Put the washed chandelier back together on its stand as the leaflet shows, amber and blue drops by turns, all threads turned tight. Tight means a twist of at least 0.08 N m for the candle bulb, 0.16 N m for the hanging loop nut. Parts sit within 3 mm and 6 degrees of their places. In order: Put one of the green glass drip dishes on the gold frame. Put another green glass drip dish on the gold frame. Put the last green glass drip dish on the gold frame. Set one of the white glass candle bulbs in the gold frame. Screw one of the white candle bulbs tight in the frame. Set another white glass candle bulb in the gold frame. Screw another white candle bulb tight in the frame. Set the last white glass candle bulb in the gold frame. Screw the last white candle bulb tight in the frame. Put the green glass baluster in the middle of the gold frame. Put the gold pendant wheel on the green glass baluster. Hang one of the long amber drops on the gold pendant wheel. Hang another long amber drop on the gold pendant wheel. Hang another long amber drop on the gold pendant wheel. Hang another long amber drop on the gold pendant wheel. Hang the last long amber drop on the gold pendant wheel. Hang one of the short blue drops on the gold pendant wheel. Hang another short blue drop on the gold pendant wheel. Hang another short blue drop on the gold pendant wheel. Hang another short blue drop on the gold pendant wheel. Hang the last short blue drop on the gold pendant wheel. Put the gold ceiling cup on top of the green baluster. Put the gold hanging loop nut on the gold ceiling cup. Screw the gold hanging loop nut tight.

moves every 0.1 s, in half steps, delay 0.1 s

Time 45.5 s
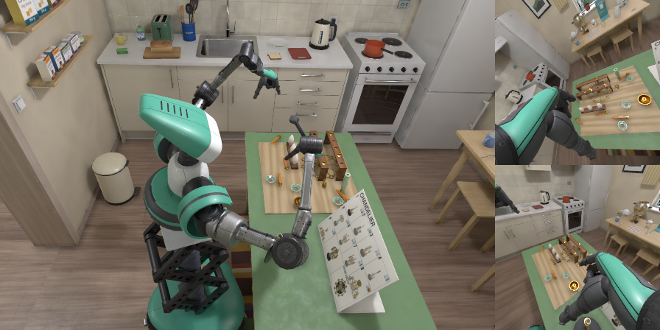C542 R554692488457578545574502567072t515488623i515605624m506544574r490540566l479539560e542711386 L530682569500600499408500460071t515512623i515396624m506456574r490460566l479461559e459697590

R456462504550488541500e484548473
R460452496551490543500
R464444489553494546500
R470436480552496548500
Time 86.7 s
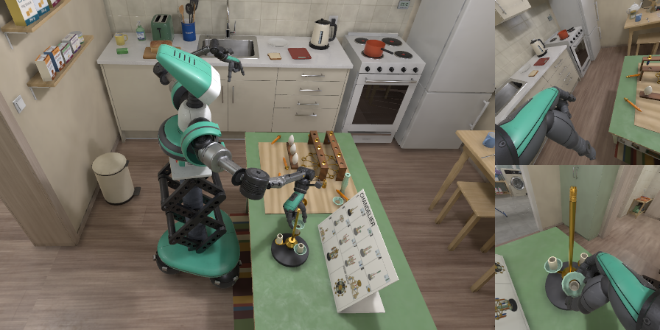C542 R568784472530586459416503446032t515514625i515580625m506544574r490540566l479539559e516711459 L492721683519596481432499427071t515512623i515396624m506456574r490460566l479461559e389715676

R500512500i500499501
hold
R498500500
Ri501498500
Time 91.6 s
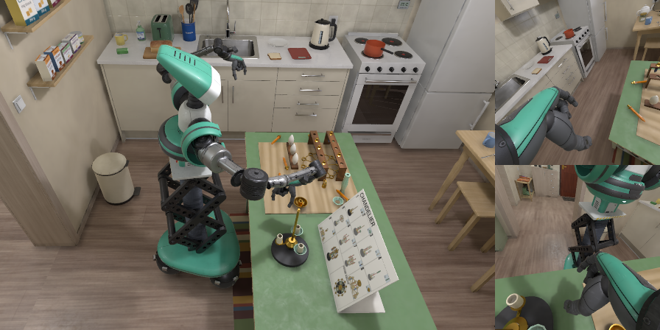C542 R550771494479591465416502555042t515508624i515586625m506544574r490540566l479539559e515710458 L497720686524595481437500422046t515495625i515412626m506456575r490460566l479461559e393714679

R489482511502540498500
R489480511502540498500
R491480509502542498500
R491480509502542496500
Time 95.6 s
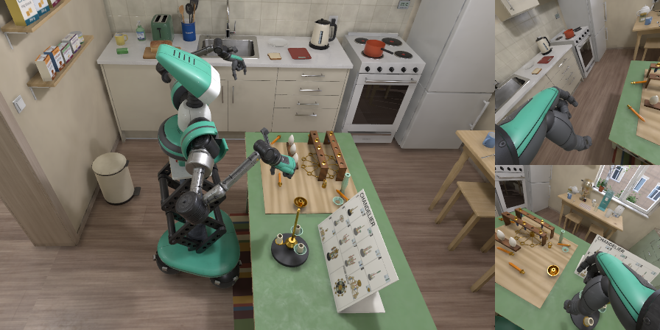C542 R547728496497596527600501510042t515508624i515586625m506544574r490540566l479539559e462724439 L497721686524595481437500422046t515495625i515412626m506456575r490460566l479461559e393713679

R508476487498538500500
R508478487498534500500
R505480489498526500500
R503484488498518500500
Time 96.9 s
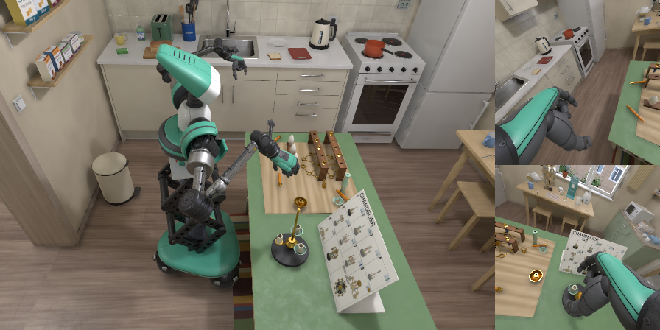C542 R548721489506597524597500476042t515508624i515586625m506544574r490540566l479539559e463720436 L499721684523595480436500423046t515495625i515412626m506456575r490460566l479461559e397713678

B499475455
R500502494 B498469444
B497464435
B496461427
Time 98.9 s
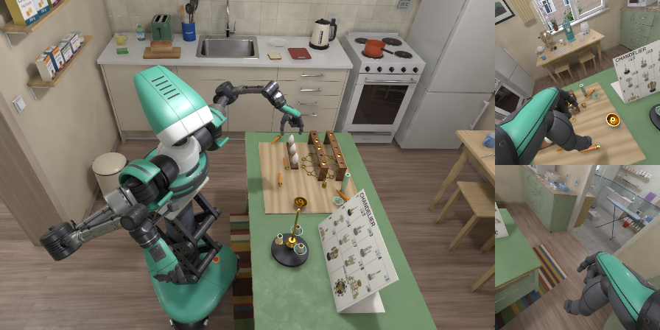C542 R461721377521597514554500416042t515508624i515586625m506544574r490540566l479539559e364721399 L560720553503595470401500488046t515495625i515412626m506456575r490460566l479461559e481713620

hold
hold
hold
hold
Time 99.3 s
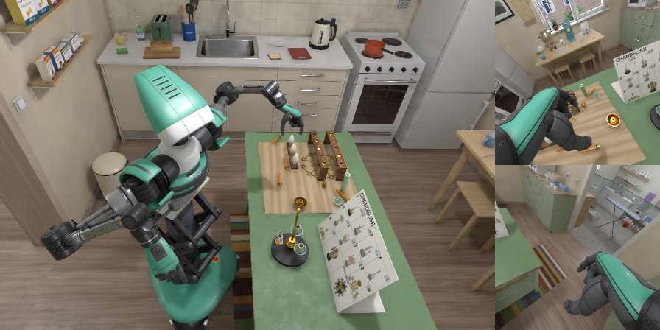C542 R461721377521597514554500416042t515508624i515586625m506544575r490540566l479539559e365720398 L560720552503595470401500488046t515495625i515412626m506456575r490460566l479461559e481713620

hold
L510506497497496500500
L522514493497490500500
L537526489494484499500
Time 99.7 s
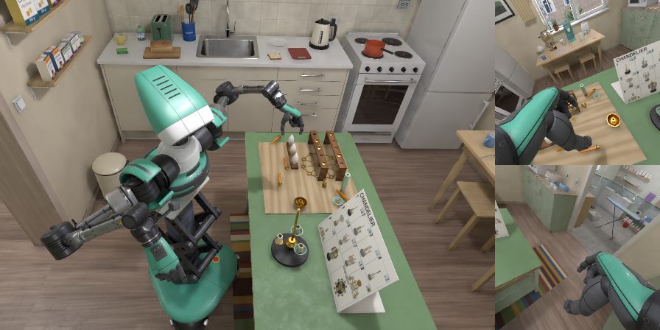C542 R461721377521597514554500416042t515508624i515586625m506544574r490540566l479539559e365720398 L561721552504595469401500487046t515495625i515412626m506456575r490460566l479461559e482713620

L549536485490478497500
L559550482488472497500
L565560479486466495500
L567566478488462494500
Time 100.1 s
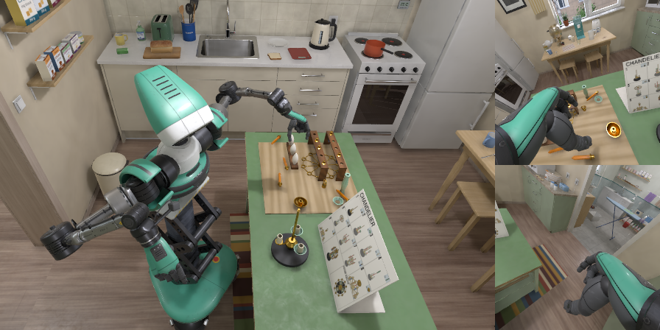C542 R461721377521597514554500416042t515508624i515586625m506544574r490540566l479539559e365720398 L572730549510593464404499471046t515495625i515412626m506456575r490460566l479461559e488711619

L567568478489462493500
L565570479489462493500
L564572481488462491500
L562572479491460492500
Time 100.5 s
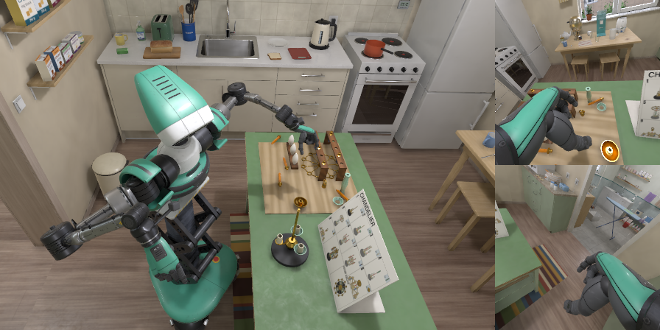C542 R461721377521597514554500416042t515508624i515586625m506544575r490540566l479539559e365720398 L586744545523589461415499447046t515495625i515412626m506456575r490460566l479461559e499712615

L561574478494460492500
L561576478494460492500
L561578477495460494500
L561578478495458494500
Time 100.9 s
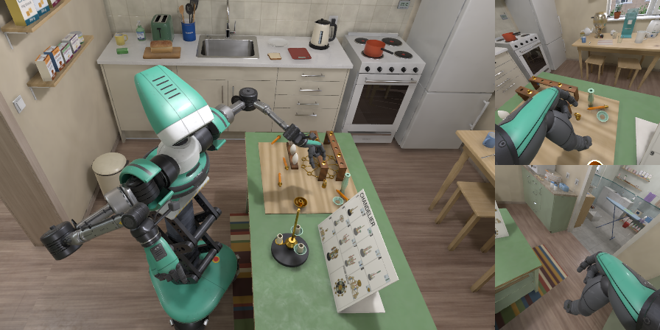C542 R461721377521597514554500416042t515508624i515586625m506544575r490540566l479539559e365720398 L599759540537586465433499426046t515495625i515412626m506456575r490460566l479461559e514716606

L560582479498458494500e573530428
L560586479499458496500
L561586478499460496500
L558590477500460497500
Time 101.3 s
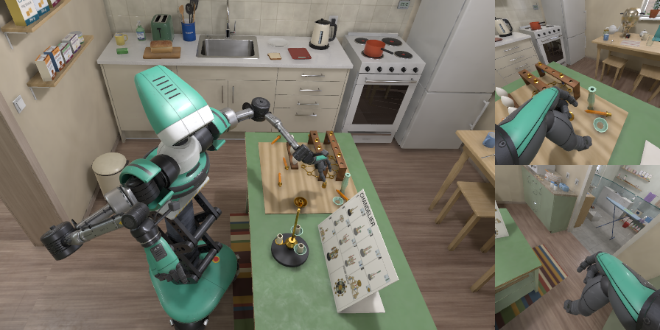C542 R461721377521597514554500416042t515508624i515586625m506544574r490540566l479539559e365721398 L611776536548584475456499410046t515495625i515412626m506456575r490460566l479461559e527723590

L557588478500462497500
L546580481500468500500
L536566487500476500500
L524548491500484500500
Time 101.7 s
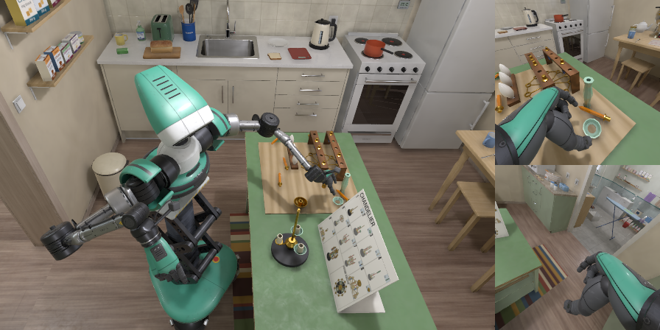C542 R461721377521597514554500416042t515508624i515586625m506544575r490540566l479539559e365721398 L622793533552584487478499402046t515495625i515412626m506456575r490460566l479461559e535732572

L515534496500490497500
L507518499
L501506502500498500500
hold
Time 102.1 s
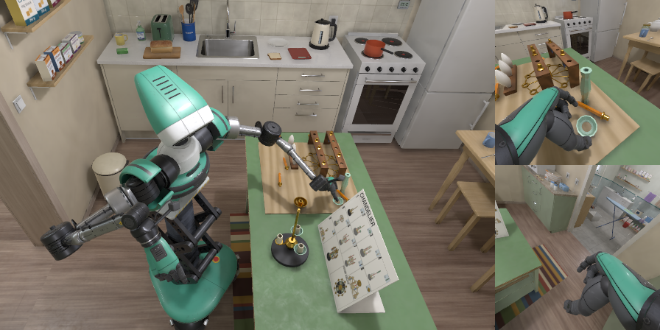C542 R461721377521597514554500416042t515508624i515586625m506544575r490540566l479539559e365721398 L625799532554584491484499401046t515495625i515412626m506456575r490460566l479461559e536735567

hold
hold
L504510499
L509520498e503502485
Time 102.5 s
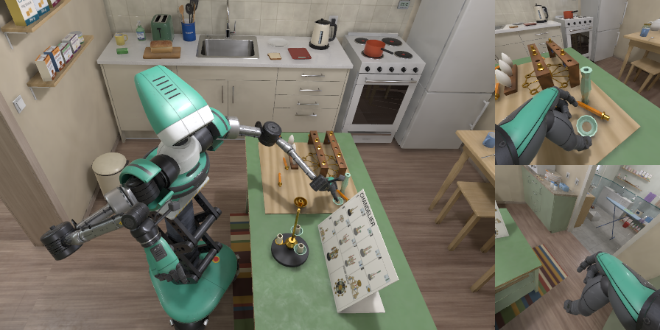C542 R461721377521597514554500416042t515508624i515586625m506544575r490540566l479539559e365721398 L625800532554584491485499401046t515495625i515412626m506456575r490460566l479461559e536735566

L512534496
L515538496
L510542497
L509534498
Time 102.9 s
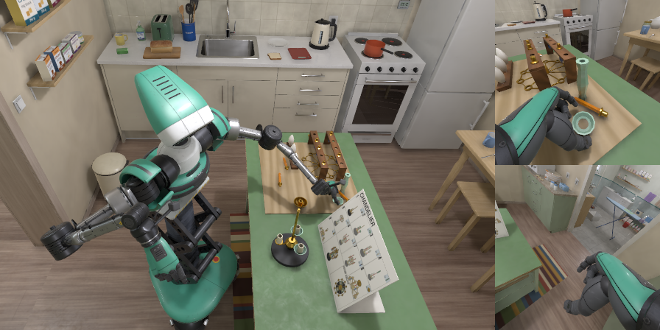C542 R461721377521597514554500416042t515508624i515586625m506544574r490540566l479539559e365721398 L628807531554584491485499401046t515495625i515412626m506456575r490460566l479461559e536738561

L507526499
L506520501
hold
hold
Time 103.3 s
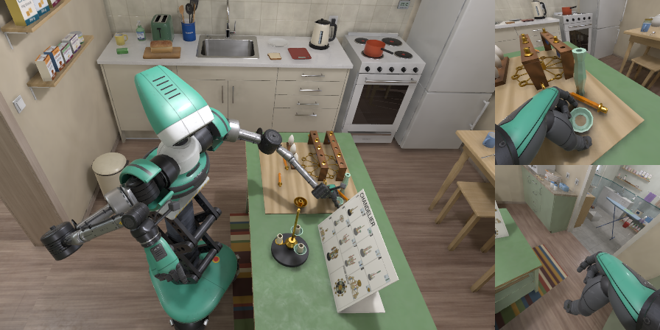C542 R461721377521597514554500416042t515508624i515586625m506544575r490540566l479539559e365721398 L629812531554584491485499401046t515495625i515412626m506456575r490460566l479461559e536740557

L500500500
hold
L500500500
Lt500496500i500504500
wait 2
Lt500497500i500504500
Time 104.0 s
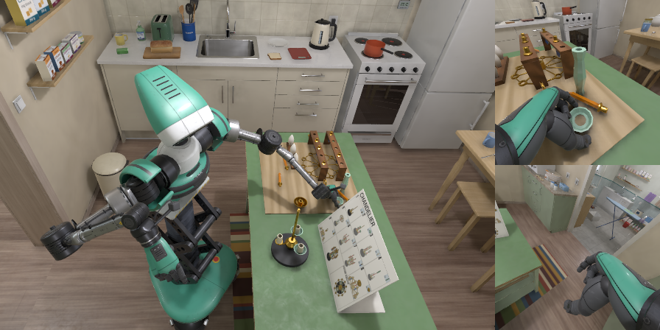C542 R461721377521597514554500416042t515508624i515586625m506544574r490540566l479539559e365721398 L629812531554584491485499401040t515491625i515416626m506456575r490460566l479461559e536740557

Lt500497500i500504500
Lt500497500
Lt500497500
Li500503500m500500499r500500499
Lm500500497r500500498l500500499
Li500501500m500500499r500500499l500501500
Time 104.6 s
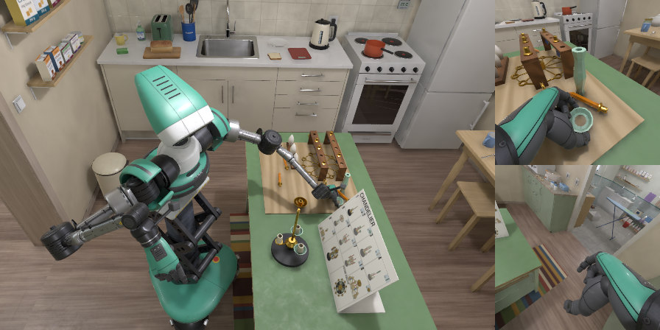C542 R461721377521597514554500416042t515508624i515586625m506544574r490540566l479539559e365721398 L629812531554584491485499401034t515487625i515421626m506456573r490460565l479461559e536740557

Lt500498500i500503500m500500499r500500499l500500499
Lm500500499r500500499
L500492500t500497500m500500498r500499498l501499498
L500480500
L492470499
L473466498t500498500
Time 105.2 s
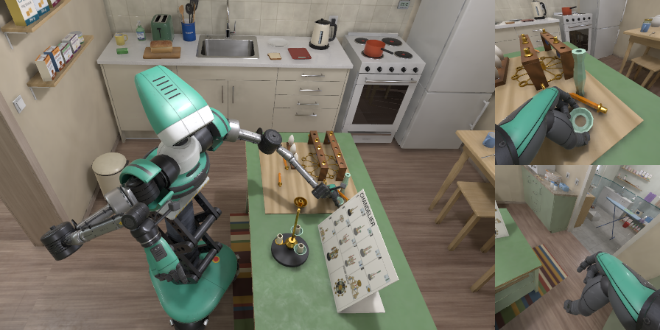C542 R461721377521597514554500416042t515508624i515586625m506544574r490540566l479539559e365721398 L629809531554584491485499401033t515487625i515422626m506456571r490459563l479460557e536739559

L463470496500502500500i500501500m500500501r500500501l500501501
L468478497500504500500
L479488496500504500500t500499500
L490496497m500500501
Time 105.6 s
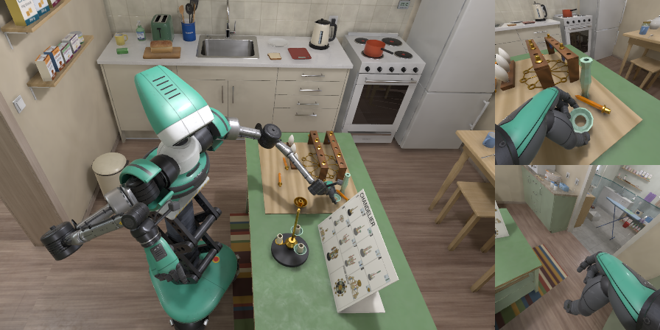C542 R461721377521597514554500416042t515508624i515586625m506544574r490540566l479539559e365721398 L623804531554584490483499401033t515487625i515422626m506456572r490459564l479461558e535737566

hold
hold
Lr500500501
L497498500l500500501
L488494497500504500500
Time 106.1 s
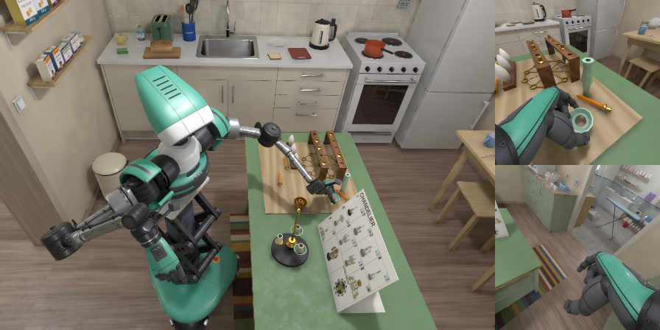C542 R461721377521597514554500416042t515508624i515586625m506544574r490540566l479539559e365721398 L622804530554584490482499402034t515487625i515422626m506456573r490459565l479461558e535736567

L472488494500506500500e497486525
L452482487500510500500e494482535
L437476481498514501500
L421472473500520503500
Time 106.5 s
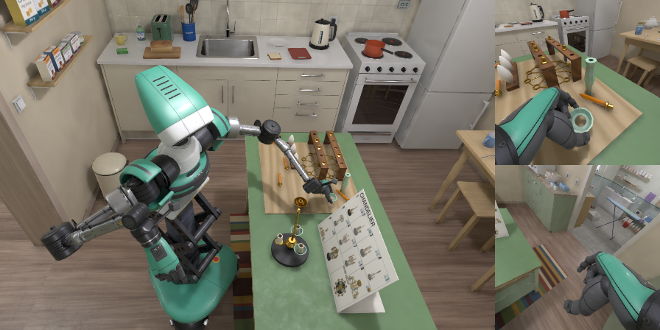C542 R461721377521597514554500416042t515508624i515586625m506544574r490540566l479539559e365721398 L617802529553584488479499402034t515487625i515422626m506456573r490459565l479461559e534734571

L409472465501522502500
L403470457500526500500
L401470451500526500500
L402470447498528501500e492488522
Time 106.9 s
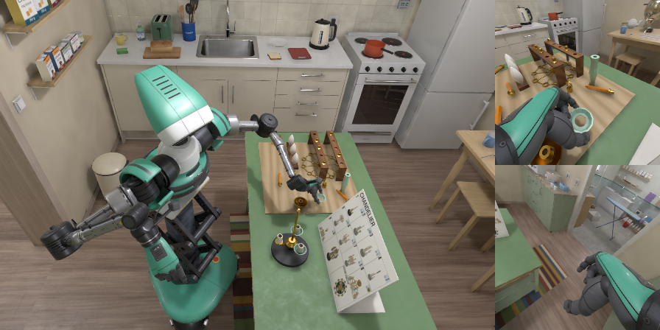C542 R461721377521597514554500416042t515508624i515586625m506544575r490540566l479539559e365720398 L596796521550584478462499408034t515487625i515422626m506456573r490459565l479461559e530731582

L406472442498528501500e497490510
L409472436500528500500e503494498
L411470432501528502500
L415470427501528502500
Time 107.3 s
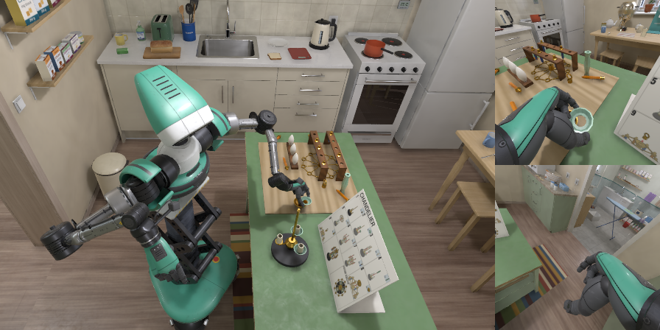C542 R461721377521597514554500416042t515508624i515586625m506544574r490540566l479539559e365720398 L577790508545584469445499417034t515487625i515422626m506456573r490459565l479461559e531730582

L421470425498528501500
L426470418498528501500e519504457
L431468415498528501500e522502444
L438468408500526500500e524504433
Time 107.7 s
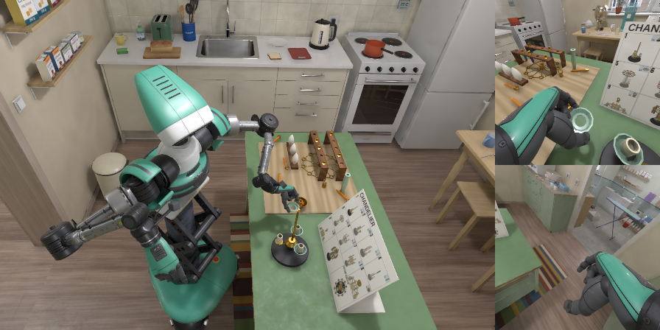C542 R461721377521597514554500416042t515508624i515586625m506544574r490540566l479539559e365721398 L561783492537584461430498429034t515487625i515422626m506456573r490459565l479461559e534731574

L443472405500526500500e520508426
L454474402498524501500e518506420
L462478403498522501500e514504420
L475488410498516501500e509506424
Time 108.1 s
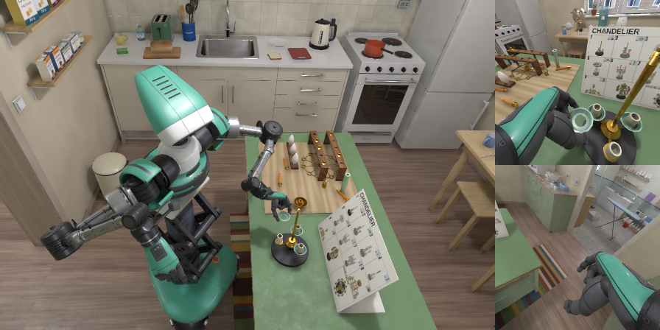C542 R461722377521597514554500416042t515508624i515586625m506544575r490540566l479539559e365721398 L549778473530584455419498442034t515487625i515422626m506456573r490459565l479461559e538733558

L485500426e504506434
L493514452498504501500
L497520474
L501516492498500501500
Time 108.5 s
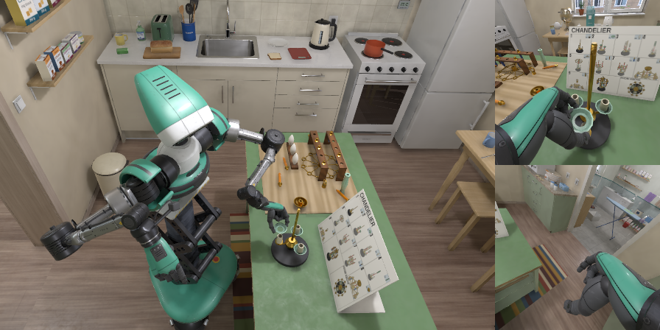C542 R461721377521597514554500416042t515508624i515586625m506544575r490540566l479539559e365721398 L546779459526584453415497447034t515487625i515422626m506456573r490459565l479461559e538734548

hold
hold
hold
hold
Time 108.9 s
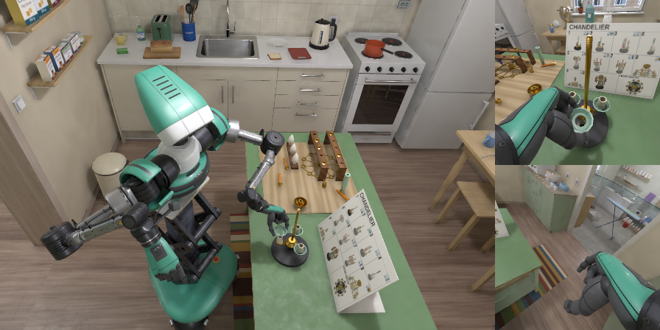C542 R461721377521597514554500416042t515508624i515586625m506544574r490540566l479539559e365721398 L547780459526584453415496447034t515487625i515422626m506456573r490459565l479461559e538735548

L500508497
L502516496
L502522496
L500524497499500498500
L499522498
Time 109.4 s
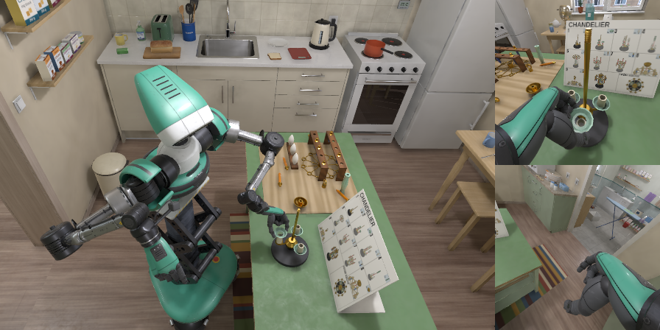C542 R461721377521597514554500416042t515508624i515586625m506544575r490540566l479539559e365721398 L547784458526584453415496447034t515487625i515422626m506456573r490459565l479461559e537737547

L500520500
L501512502
hold
hold
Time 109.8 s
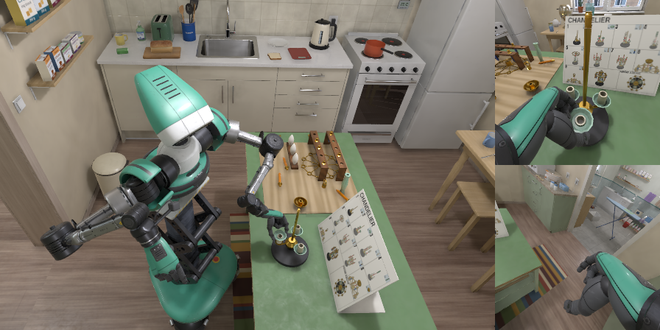C542 R461721377521597514554500416042t515508624i515586625m506544574r490540566l479539559e365721398 L547787458527584452415497447034t515487625i515422626m506456573r490459565l479461559e537738547

hold
hold
L500510500
L499520498
L499530498e498506497
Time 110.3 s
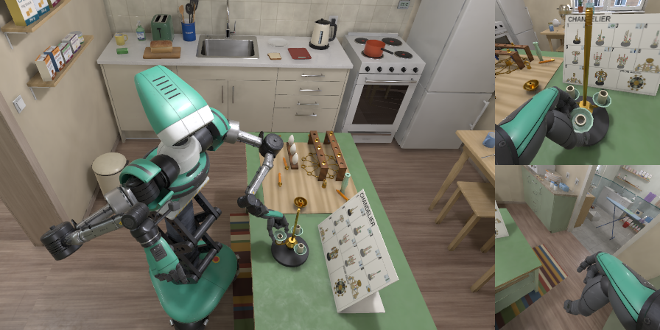C542 R461721377521597514554500416042t515508624i515586625m506544574r490540566l479539559e365721398 L547788458527584452415497447034t515487625i515422626m506456573r490459565l479461559e537738547

L500530500
L500526500
L498520501
hold
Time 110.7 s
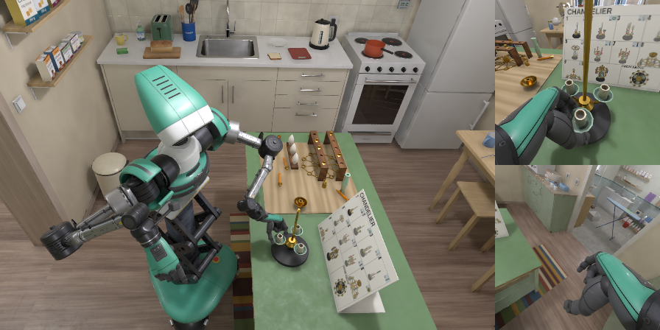C542 R461721377521597514554500416042t515508624i515586625m506544574r490540566l479539559e365720399 L547795458527584452415497447034t515487625i515422626m506456573r490459565l479461559e536740547

hold
hold
L500500500
hold
Lt500499500i500501500
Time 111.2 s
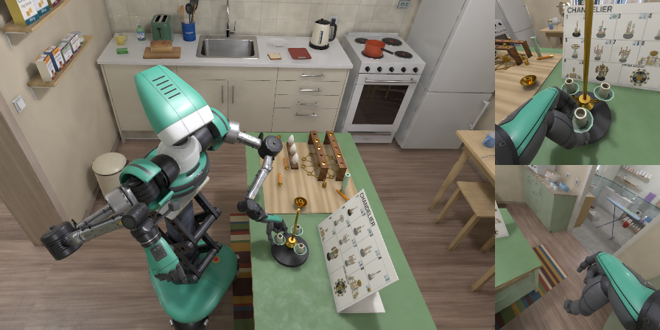C542 R461721377521597514554500416042t515508624i515586625m506544574r490540566l479539559e365720399 L547795458527584452415497447033t515487625i515422626m506456573r490459565l479461559e536741547

Lt500501500i500499500
hold
Lt500502500i500498500
Lt500503500i500497500
Lt500505500i500493500
Lt500504500m500500501
Lt500502500r500500501
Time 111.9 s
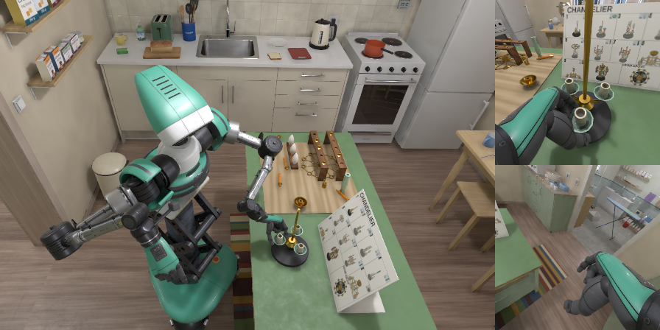C542 R461721377521597514554500416042t515508624i515586625m506544574r490540566l479539559e365720399 L547795458527584452415497447040t515491625i515416626m506456573r490459565l479461559e536741547

L498492501m500500501
L497480505
L496462511
L492444516501502502500
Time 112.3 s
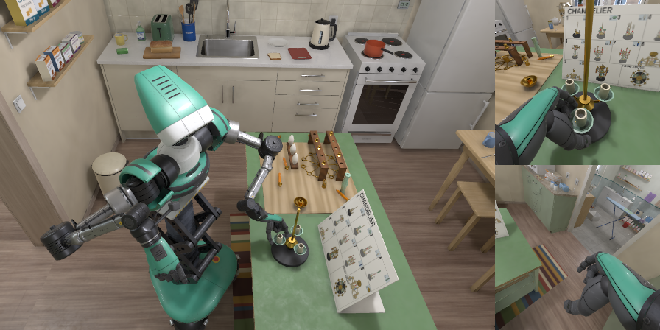C542 R461721377521597514554500416042t515508624i515586625m506544575r490540566l479539559e365720399 L546792459527584452415497447043t515492625i515414626m506457574r490459566l479461559e536739548

L498434530504506502500e512464531
L509434547508510504500e512454554
L523442568509514505500e504452583
L532452587509516505500e491454609
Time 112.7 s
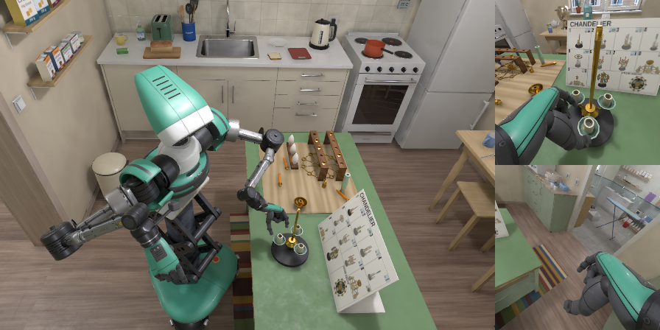C542 R461721377521597514554500416042t515508624i515586625m506544574r490540566l479539559e365721398 L547780466523586454413497451043t515492625i515414626m506457574r490459566l479461559e538731559

L539466599511518504500e477456623
L543476601512518506500e463460625
L543484604512518506500e448466622
L542488602511518504500e437466618
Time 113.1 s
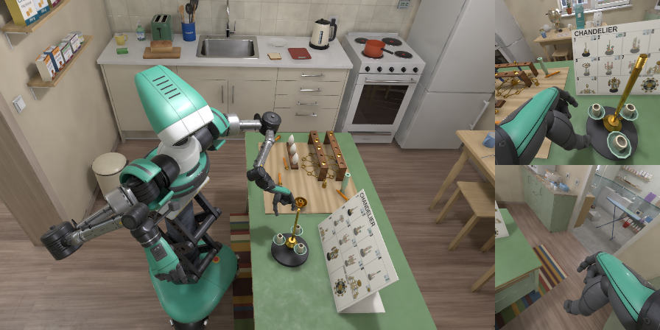C542 R461721377521597514554500416042t515508624i515586625m506544575r490540566l479539559e365721399 L555774485514590458408497462043t515492625i515414626m506457574r490459566l479461559e531723584

L542492602510520503500
L541496605510520503500
L540498606507520502500
L538500607506520501500
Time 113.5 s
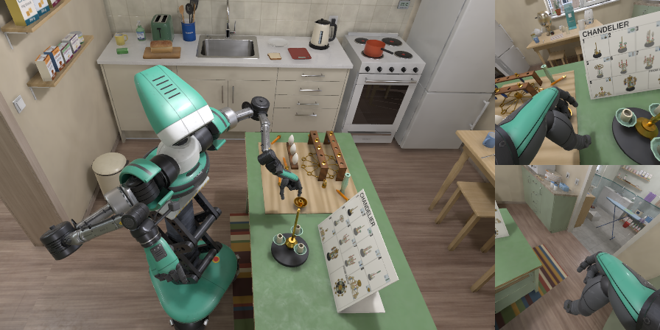C542 R461721377521597514554500416042t515508624i515586625m506544574r490540566l479539559e365720399 L563772507507592463403497475043t515492625i515414626m506457574r490459566l479461559e515717604

L537500606504520499500
L535500607503520500500
L534502608500520500500e414482542
L532504609497520500500e421486532
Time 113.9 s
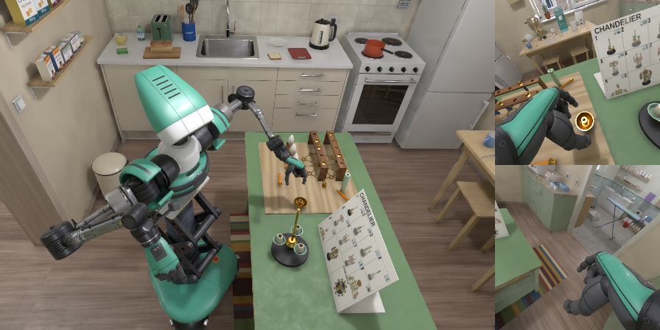C542 R461721377521597514554500416042t515508624i515586625m506544575r490540566l479539559e365720399 L569772526502593464401497487043t515492625i515414626m506457574r490459566l479461559e501713614

L530506609497520500500e430488524
L528504610496520501500
L525506610494520499500
L525506610492520499500
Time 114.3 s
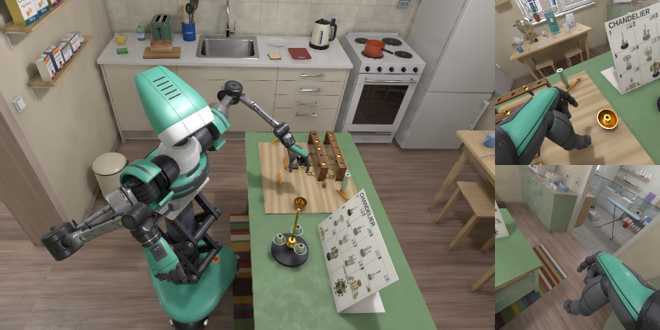C542 R461721377521597514554500416042t515508624i515586625m506544574r490540566l479539559e365721398 L575773548497592462400497501043t515492625i515414626m506457574r490459566l479461559e487710619

L522508610490518500500e475510507
L520508609490518500500e484526505
L515510610490518500500
L511514611490518500500
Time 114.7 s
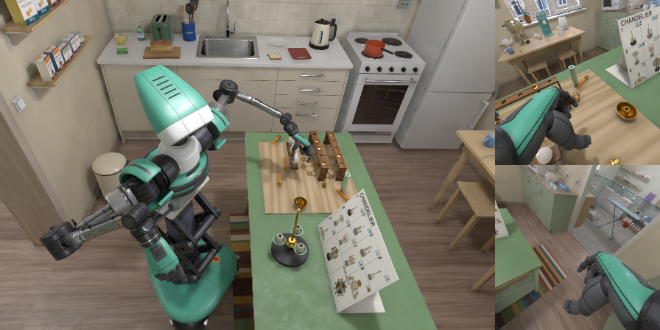C542 R461721377521597514554500416042t515508624i515586625m506544574r490540566l479539559e365720399 L581775573492590456401498514043t515492625i515414626m506457574r490459566l479461559e481713621

L510516607490518500500
L506522602491516502500
L502528590493512501500
L497534571
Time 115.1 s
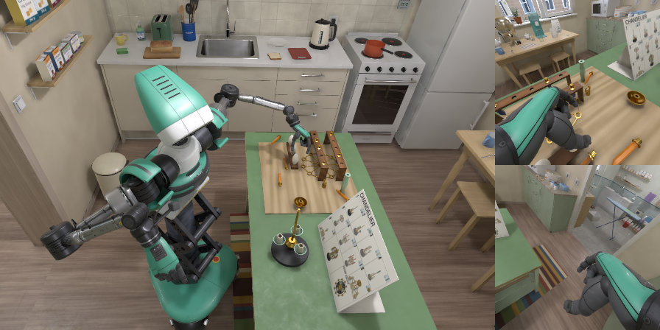C542 R461721377521597514554500416042t515508624i515586625m506544574r490540566l479539559e365720399 L582779595487586452403499525043t515492625i515414626m506457574r490459566l479461559e485717620

L495538545
L494536522
L497524505
L500512500
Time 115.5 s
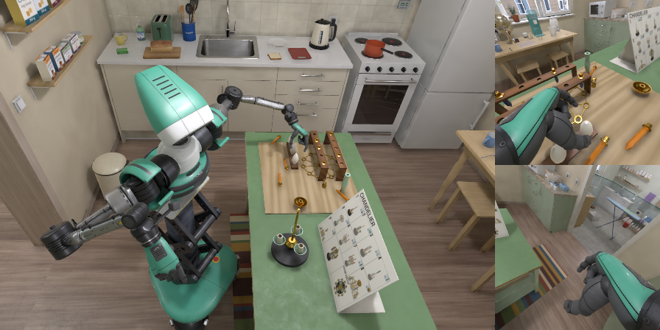C542 R461721377521597514554500416042t515508624i515586625m506544574r490540566l479539559e365720399 L581786603486586451404499527043t515492625i515414626m506457574r490459566l479461559e488719619

hold
hold
hold
hold
L498510497t500497500i500502500
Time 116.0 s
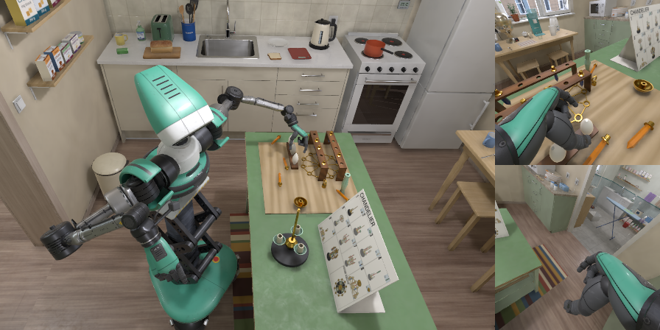C542 R461721377521597514554500416042t515508624i515586625m506544574r490540566l479539559e365720399 L581787603486586451404499526043t515492625i515414626m506457574r490459566l479461559e488719619

L496522495
L494538492502500499500
L495548491t500498500i500503500
L494548489t500498500
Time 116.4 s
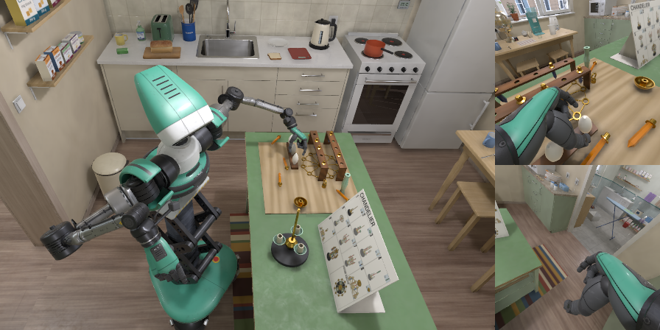C542 R461721377521597514554500416042t515508624i515586625m506544574r490540566l479539559e365720399 L580794602486587452404500526039t515490625i515416626m506457574r490459566l479461559e489720618

L497540490i500503500
L497530492t500498500m500500499r500500499
L498522494t500500499m500500501r500501500
L498512497t500498499i500502499m500500499
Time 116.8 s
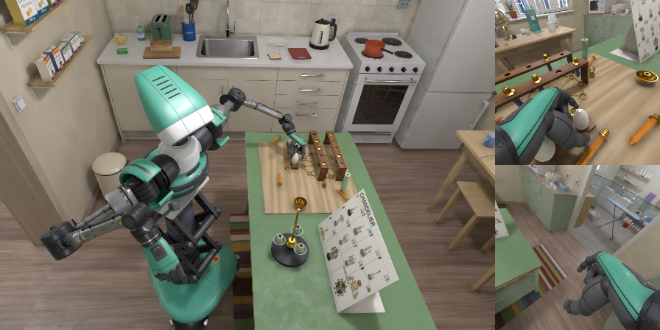C542 R461721377521597514554500416042t515508624i515586625m506544574r490540566l479539559e365720399 L580800600486587452404499526035t515488625i515419626m506457574r490459566l479461559e491721618

Lt501500500i500500499m500500501
hold
L500500500t500501500
hold
Lt500495500i500505500
hold
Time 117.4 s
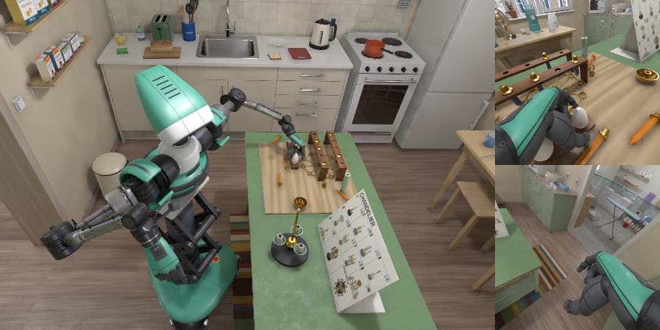C542 R461721377521597514554500416042t515508624i515586625m506544574r490540566l479539559e365720399 L580801600487587452404500526034t515487624i515420625m506457574r490460566l479461559e491721618

Lt500495500i500505500
Lt500496500i500504500
Lt500496500i500504500
Li500504500
